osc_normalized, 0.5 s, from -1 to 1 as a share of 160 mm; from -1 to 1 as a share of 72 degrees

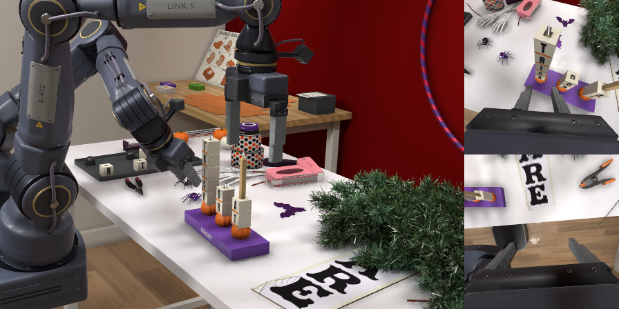R 321 -501 303, 0 0 -100, 0 -100 0, 110. L 402 -143 132, 62 13 -77, 20 -98 0, 39. Base. Camera -254 -1316 571, 53 80 -27, 84 -54 3

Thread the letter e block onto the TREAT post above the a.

[0.000, 0.000, 0.000, 0.000, 0.000, 0.000, -1.00, 0.118, 0.743, -0.022, 0.004, -0.005, 0.221, 0.29, 0.000, 0.000, 0.000]
